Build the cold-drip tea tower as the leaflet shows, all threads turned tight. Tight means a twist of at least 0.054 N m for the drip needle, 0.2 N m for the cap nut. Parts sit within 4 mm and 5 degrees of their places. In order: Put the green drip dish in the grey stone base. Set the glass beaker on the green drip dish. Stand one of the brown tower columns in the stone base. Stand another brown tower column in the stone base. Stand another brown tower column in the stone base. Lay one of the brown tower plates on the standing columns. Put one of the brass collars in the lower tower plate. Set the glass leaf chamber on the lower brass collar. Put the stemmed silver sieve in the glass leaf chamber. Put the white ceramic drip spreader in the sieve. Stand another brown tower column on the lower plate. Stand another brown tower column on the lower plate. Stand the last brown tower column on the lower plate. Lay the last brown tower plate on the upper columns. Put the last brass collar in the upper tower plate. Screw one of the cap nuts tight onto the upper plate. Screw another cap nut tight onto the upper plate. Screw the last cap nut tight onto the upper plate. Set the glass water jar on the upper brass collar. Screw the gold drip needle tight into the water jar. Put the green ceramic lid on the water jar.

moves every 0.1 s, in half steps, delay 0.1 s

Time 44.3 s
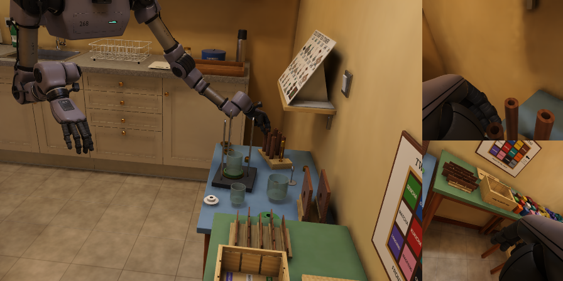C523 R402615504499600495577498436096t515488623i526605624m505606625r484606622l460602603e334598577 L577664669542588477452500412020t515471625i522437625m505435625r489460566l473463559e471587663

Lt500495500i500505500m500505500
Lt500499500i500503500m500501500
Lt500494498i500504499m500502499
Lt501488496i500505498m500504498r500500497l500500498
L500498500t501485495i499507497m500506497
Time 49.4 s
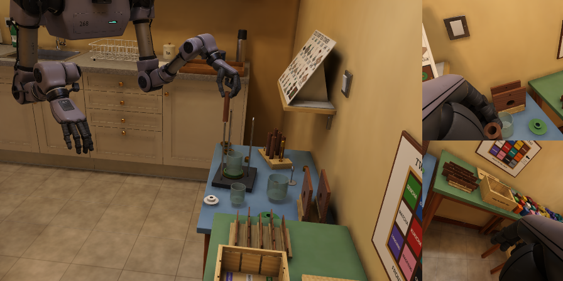C523 R402615504499600495577498436096t515488623i526605624m505606625r484606622l460602603e334598577 L520595584498590456401502510013t515467624i521441626m505438625r488458556l472461551e438600640

hold
hold
hold
L500526500
L500556500
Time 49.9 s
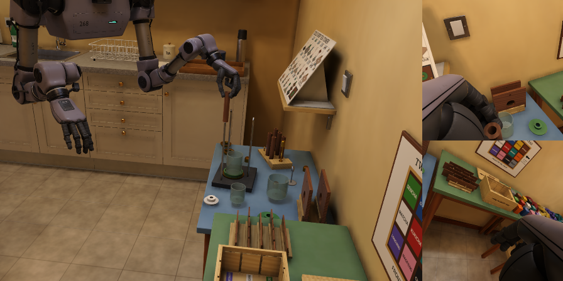C523 R402615504499600495577498436096t515488623i526605624m505606625r484606622l460602603e334598577 L520595584498590455401503510013t515467624i522441626m505438625r488458556l472461551e438600640

L500580500
L500590500
L500596500
L500598502
L500598500
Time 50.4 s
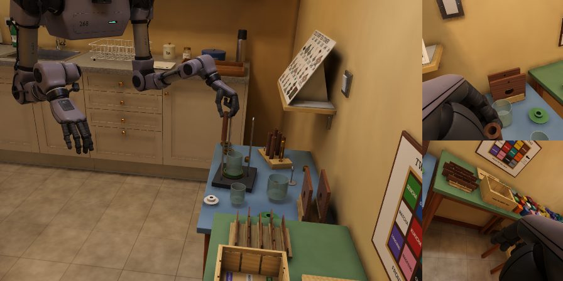C523 R402615504498600495577498436096t515488623i526605624m505606625r484606622l460602603e334598577 L520618584497590456401502510013t515468624i521441626m505439625r488458556l472461551e430601647

L502594500
L502598500
L502596500
L500596500
L500590500
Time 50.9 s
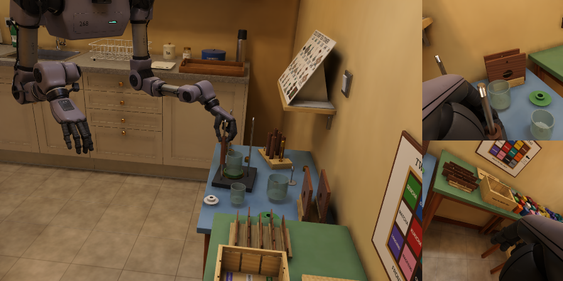C523 R402615504498600495577498436096t515488623i526605624m505606625r484606622l460602603e334598577 L520644584497590456401502510013t515468624i521442625m505439625r488458556l472461551e427601650

L502576500
L502556500
L502542500
L502530500
L500516500
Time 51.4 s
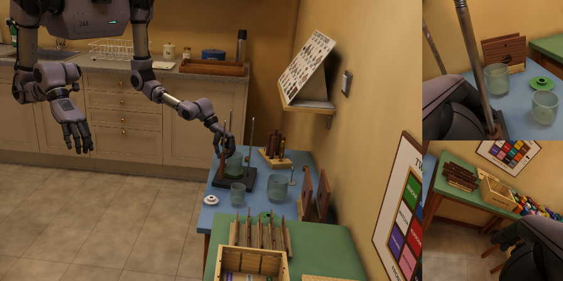C523 R402615504499600495577498436096t515488623i526605624m505606625r484606622l460602603e334598577 L520661584497590456401502510013t515468624i521442625m505439625r488458556l472461551e428601649

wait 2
Lt500490497i500505498m500504499r500499500l500499500
Lt500497499i500502499m500501499r500499500
Lt500501500i500499500m500499500r500501500l500501500
Lr500501500l500501500
Li500499500m500499500
Lt500501500i500499500m500499500
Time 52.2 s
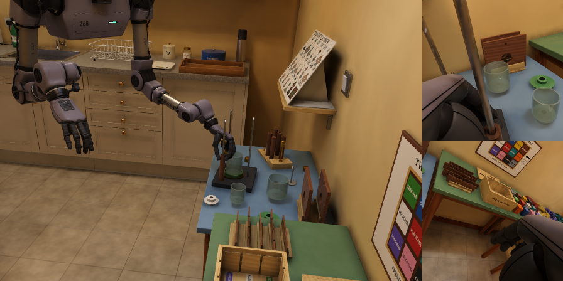C523 R402615504499600495577498436096t515488623i526605624m505606625r484606622l460602603e334598577 L520662584498590456401502510016t516470624i522441625m505438624r488458556l472461551e428601648

Lt500503500i500497500m500497500
L500500500500502500500t500507500i501491500m500493500r500501503l500501502
Lt500506500i501491500m500493501r500501505l500501505
Lt500502500m500496501r500502508l500501506
Ll500501505
Lr500500505l500500503
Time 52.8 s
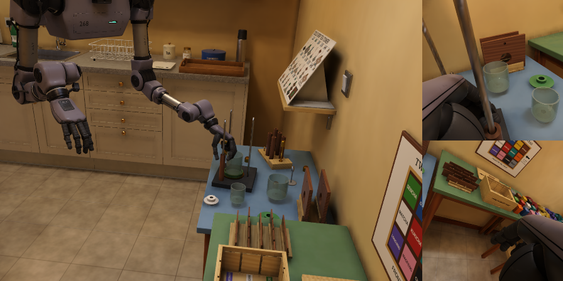C523 R402615504499600495577498436096t515488623i526605624m505606625r484606622l460602603e334598577 L520662584497590456401502511030t516477624i522432625m505431625r489459561l473462556e428601648

L501496502l500500502
L501478513t499500500r500500502
L501456521t499501500i500498500m500498500
L500438525t500502500
L499426522t500502500
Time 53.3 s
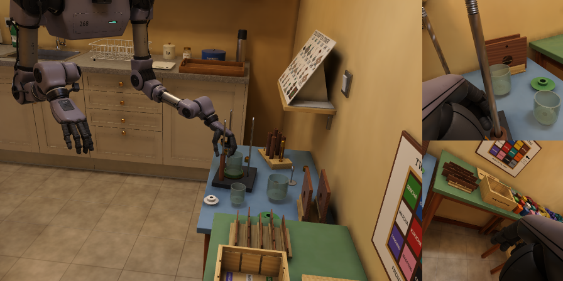C523 R402615504499600495577498436096t515488623i526605624m505606625r484606622l460602603e334598577 L520657586497590456401502511030t515476624i522431625m505431625r489460566l473462559e428601651

L500412515503498497500i500499500
L502402509506496493500
L504394507507492489500
L507392512507488487500
L509398523507484489500
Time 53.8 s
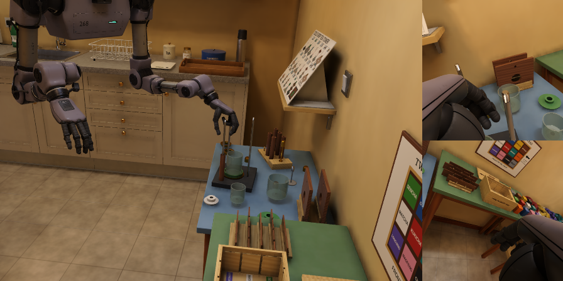C523 R402615504499600495577498436096t515488623i526605624m505606625r484606622l460602603e334598577 L520633591503591459401507508034t515478624i523429625m505429625r489460566l473462559e425601655

L508404533504480491500
L514410545502476492500
L517418554498470493500
L526436562495468497500
L533454566491466502500
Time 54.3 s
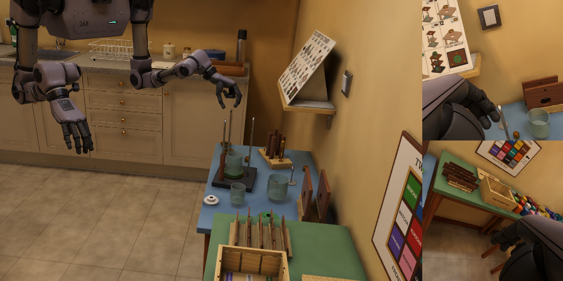C523 R402615504499600495577498436096t515488623i526605624m505606625r484606622l460602603e334598577 L524608601519591463402515487034t515478624i523429625m505429625r489460566l473462559e427601655

L543472568491466504500
L551486568491464504500
L552504571492466506500
L555514576494464509500
L555528578498464510500
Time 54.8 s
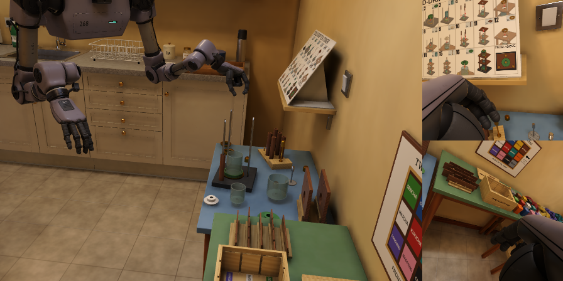C523 R402615504499600495577498436096t515488623i526605624m505606625r484606622l460602603e334598576 L536602619528589463410510457034t515478624i523429625m505429625r489460566l473462559e443596674

L554542571502468509500
L555558559502472507500
L560566548503476503500
L563572538502480500500
L565574535500482500500
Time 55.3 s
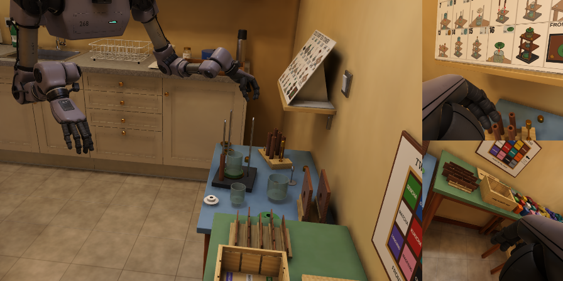C523 R402615504499600495577498436096t515488623i526605624m505606625r484606622l460602603e334598577 L551614637531591471426504433034t515478624i523429625m505429625r489460566l473462559e454589683

L565574537499482498500
L564572541497482497500
L561574546495482497500
L556572547493482496500
L547574543495484497500
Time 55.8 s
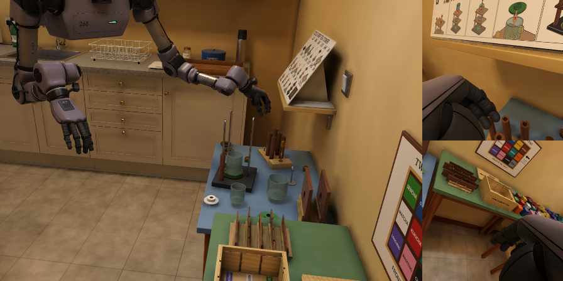C523 R402615504499600495577498436096t515488623i526605624m505606625r484606622l460602603e334598577 L569634648536590474438502422034t515478624i523429625m505429625r489460566l473462559e461589676

L539580534495488497500
L523570516497492497500
L509554498
L502532492
hold
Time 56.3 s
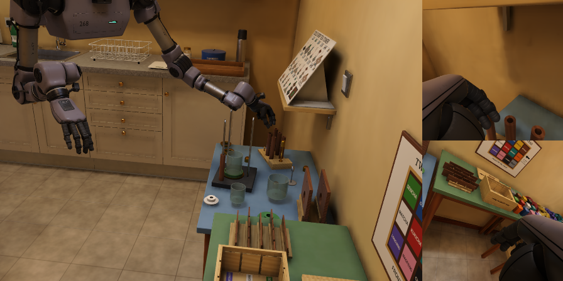C523 R402615504499600495577498436096t515488623i526605624m505606625r484606622l460602603e334598577 L578651655540588474446500416034t515478624i523429625m505429625r489460566l473462559e468589665

hold
hold
L503516503
L506532510
L506540510
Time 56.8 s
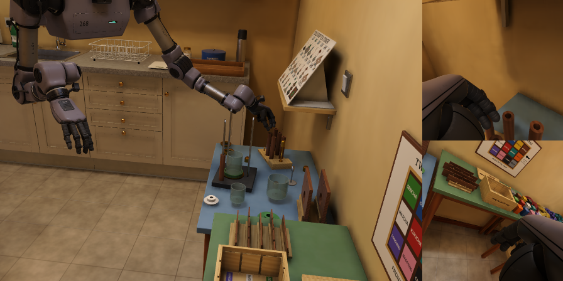C523 R402615504499600495577498436096t515488623i526605624m505606625r484606622l460602603e334598577 L578654655540588474446500416034t515478624i523429625m505429625r489460566l473462559e469589663

L502542507
L501536502
L500528500500502500500
L500514500
hold
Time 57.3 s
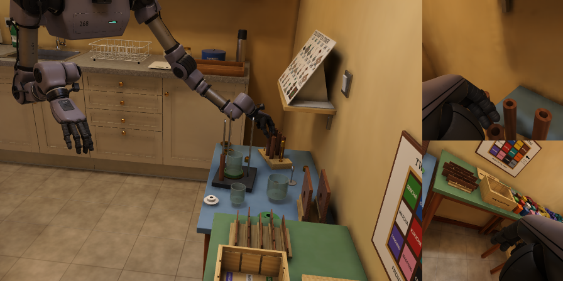C523 R402615504499600495577498436096t515488623i526605624m505606625r484606622l460602603e334598577 L579664656540588474445500416034t515478624i523429625m505429625r489460566l473462559e473587657

hold
Lt500498500i500502500m500502500
Lt500494500i500505500m500505500
Lm500505500
Lt500495500i500505500m500505500
Lt500496500i500505500m500505500
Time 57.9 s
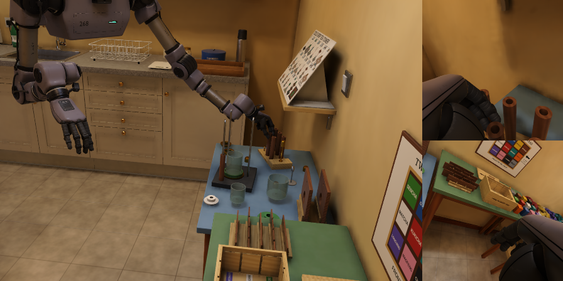C523 R402615504499600495577498436096t515488623i526605624m505606625r484606622l460602603e334598577 L579664657540588474445500416024t515472624i522433625m505434625r489460566l473462559e474586656

Lt500496500i500505500m500505500
Lt500496500i500505500m500505500
Lt500500499i500505500m500503500
Lt500496499i500501499m500502499
Lt501490497i500503498m500503498r500500498l500500499
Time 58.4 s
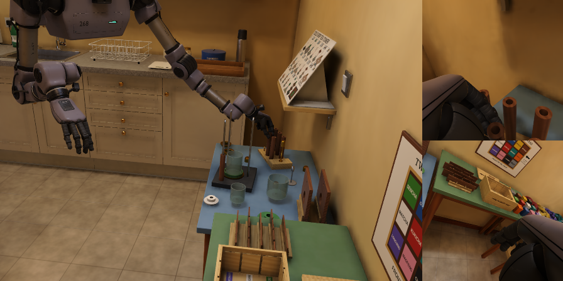C523 R402615504499600495577498436096t515488623i526605624m505606625r484606622l460602603e334598577 L579664657540588474445500416017t515471625i522439626m505439626r489460566l473462559e474586656

Lt501485496i500504498m500505497r500500497l500500497
Li500505498
L500496500i500506499r500500497
L500478500m500506498r500500497l500500498
L500460500l500500498
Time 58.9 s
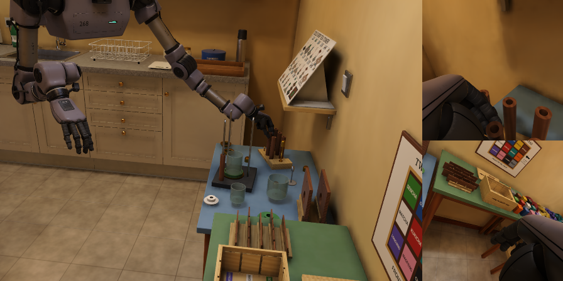C523 R402615504499600495577498436096t515488623i526605624m505606625r484606622l460602603e334598577 L579664656540588474445500416015t515468624i522438625m505438625r489460562l473462556e474587657

L500454500r500500497l500500498
L500460498t502488497l500499498
L500476500r500499497l500499498
L500492500
Lr500499498l500499498
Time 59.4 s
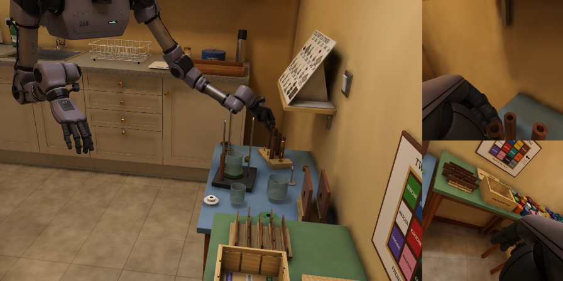C523 R402615504499600495577498436096t515488623i526605624m505606625r484606622l460602603e334598577 L579654657540588474445500416015t515468624i522438626m505438625r488459558l473461553e469588664

hold
L498496500
L486476490502502499500r500498499l500499499
L472454481504506499500
L454436470506510501500
L443426465506512501500
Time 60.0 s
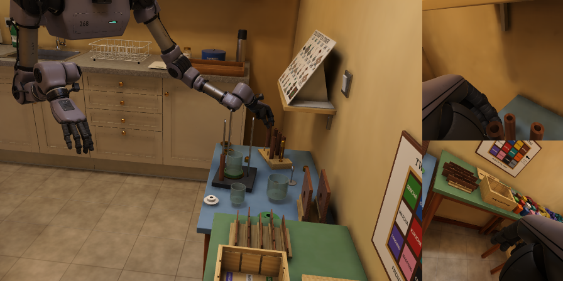C523 R402615504499600495577498436096t515488623i526605624m505606625r484606622l460602603e334598577 L576649654540588475444502417015t515468624i522438626m505438625r488457556l472460551e466589668

L437422462505510503500
L435420461505510503500
L438418460503510503500
L439416462503508505500
L446410462503506505500
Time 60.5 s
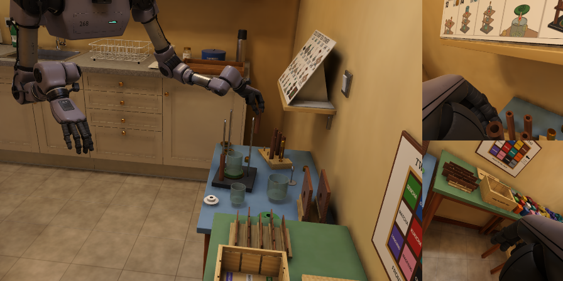C523 R402615504499600495577498436096t515488623i526605624m505606625r484606622l460602603e334598577 L559629645537590476437505423015t515468624i522438626m505438625r488457556l472460551e455591679

L454408460
L462406455501504504500
L465406452499506504500
L461410451497510503500
L452414451495514503500
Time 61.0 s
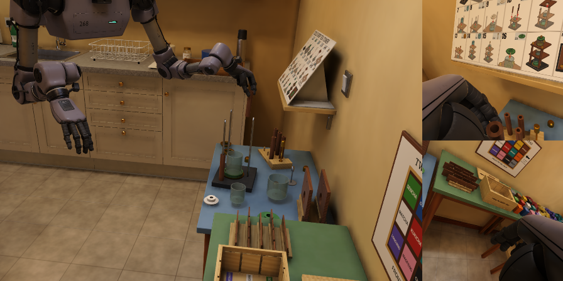C523 R402615504499600495577498436096t515488623i526605624m505606625r484606622l460602603e334598577 L547605634533591475433504426015t515468624i522438626m505438625r488457556l472460551e454592675

L441424448493520502500
L433438448494522499500
L431462448495516495500
L440492452496508491500
L463518468
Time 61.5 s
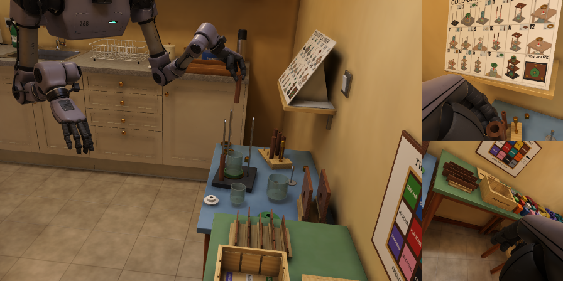C523 R402615504498600495577498436096t515488623i526605624m505606625r484606622l460602603e334598577 L531587620529589466423502437015t515468624i522438626m505438625r488457556l472460551e448598659

L486532490
L500524500
hold
hold
hold
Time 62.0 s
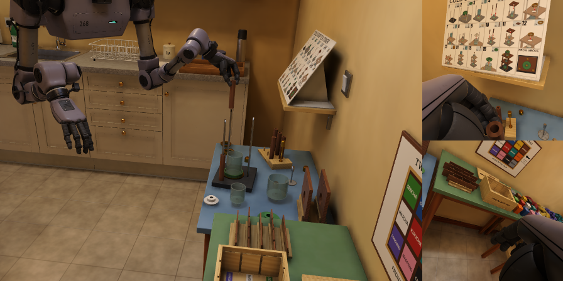C523 R402615504498600495577498436096t515488623i526605624m505606625r484606622l460602603e334598577 L526591617532588465422503438015t515468624i522438626m505438625r488457556l472460551e437600652

L502504500
L503510503
L503514503
L501514502
L500508500
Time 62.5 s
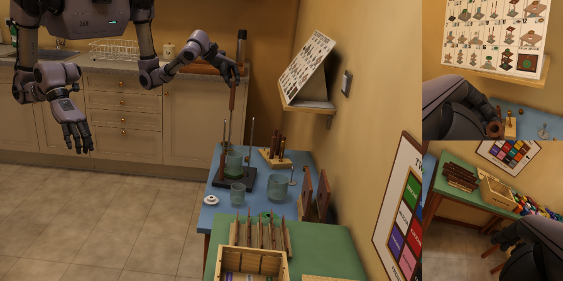C523 R402615504499600495577498436096t515488623i526605624m505606625r484606622l460602603e334598577 L527593617531588465422503438015t515468624i522438626m505438625r488457556l472460551e436600654

hold
L500500500
hold
L500504500
L500526500
L500554500
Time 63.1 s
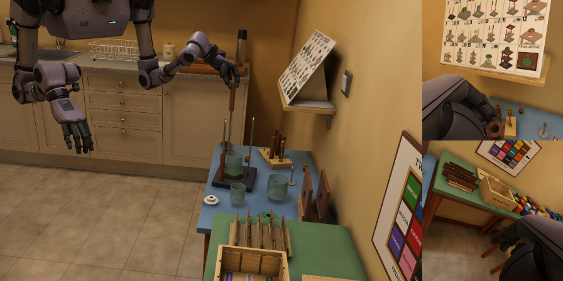C523 R402615504499600495577498436096t515488623i526605624m505606625r484606622l460602603e334598577 L527595617531588465422503438015t515468624i522438626m505438625r488457556l472460551e436600655

L498578500
L498590500i500507497
L498596500
L500598502
L500598502
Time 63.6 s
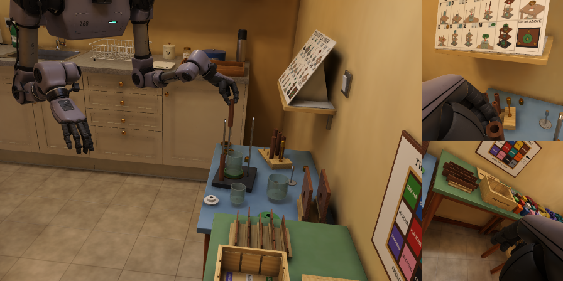C523 R402615504498600495577498436096t515488623i526605624m505606625r484606622l460602603e334598577 L527615617531588465422503438015t515468624i522438625m505439625r488457556l472460551e427601659

L500598500
L500596500
L500594500
L500594502
L498592501
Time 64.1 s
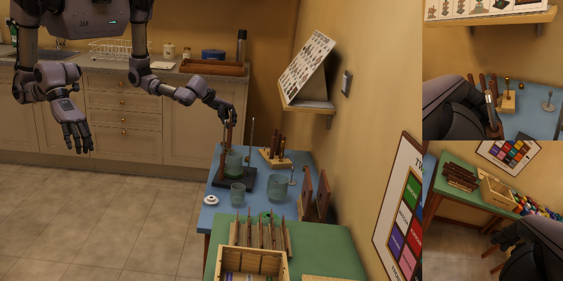C523 R402615504499600495577498436096t515488623i526605624m505606625r484606622l460602603e334598577 L527641617531588465422503438015t515468624i522438625m505439625r488457556l472460551e423600661

L498576500
L500558500
L500540500
L500530500
L500516500
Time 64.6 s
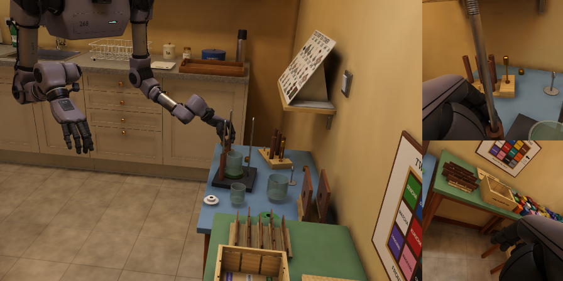C523 R402615504499600495577498436096t515488623i526605624m505606625r484606622l460602603e334598577 L526660617531588465422503438015t515468624i522438625m505439625r488457556l472460551e424601660

hold
hold
hold
Lt500494498i500503499m500503498
Lt501500500i500501500m500501500
Lt500501500i500499500m500499500
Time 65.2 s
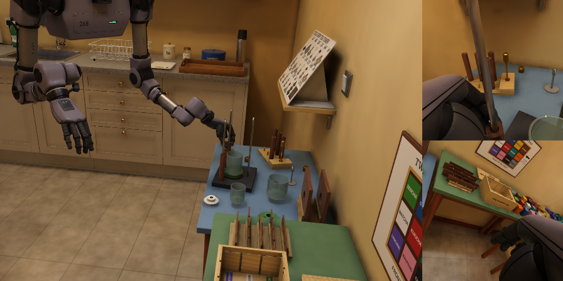C523 R402615504499600495577498436096t515488623i526605624m505606625r484606622l460602603e334598577 L526662617531588465422503438015t515469624i522438625m505438625r488457556l472460551e424601659

hold
Lt500501500i500499500m500499500
Li500499500m500498500
Lt500505500i500495500m500494500
Lt500505500i501494500m500494500r500502504l500501504
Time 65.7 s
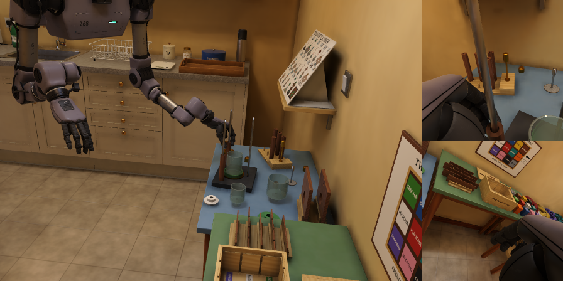C523 R402615504499600495577498436096t515488623i526605624m505606625r484606622l460602603e334598577 L526662617531588465422503438019t516471624i522436625m505436625r488457556l472460551e424601659

Lr500503506
Li500498500r500502507l500501504
Lr500501506l500501504
Lr500500504l500501504
L497490505l500501504
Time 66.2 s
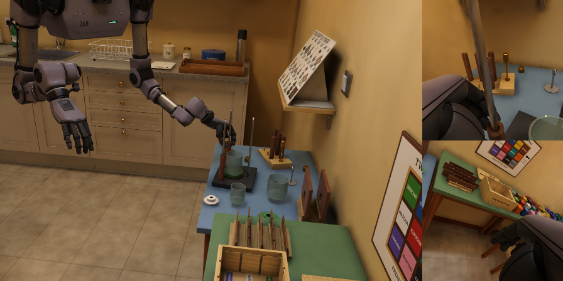C523 R402615504499600495577498436096t515488623i526605624m505606625r484606622l460602603e334598577 L526662617531588465422503438029t516475624i522431625m505431625r489460564l473461556e424601659

L489470512r500500501
L488454524t500502500i500498500m500498500r500500501
L493448535499500498500
L512448550497502495500
L534452562496504493500
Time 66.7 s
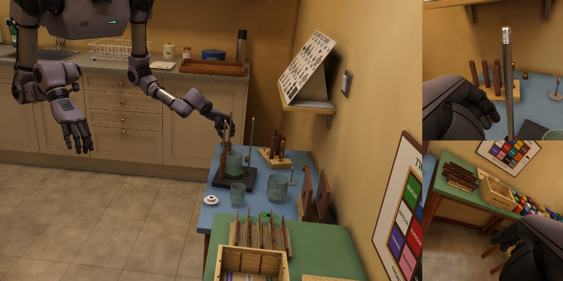C523 R402615504499600495577498436096t515488623i526605624m505606625r484606622l460602603e334598577 L525653621532588464422503438032t515477624i523429625m505429626r489460566l473462559e421600666

L556460564496504493500
L576470558
L585480548
L592484544499498504500
L592486537498494508500
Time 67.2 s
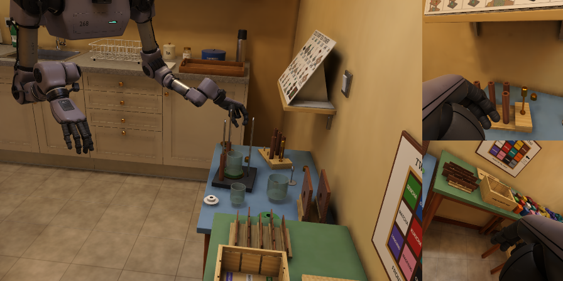C523 R402615504499600495577498436096t515488623i526605624m505606625r484606622l460602603e334598577 L543643637534585461421504439033t515477624i523429625m505429626r489460566l473462560e435594683

L592484527502492509500
L581484514507494506500
L565484506507496504500
L540490504508496502500
L516496500504498501500
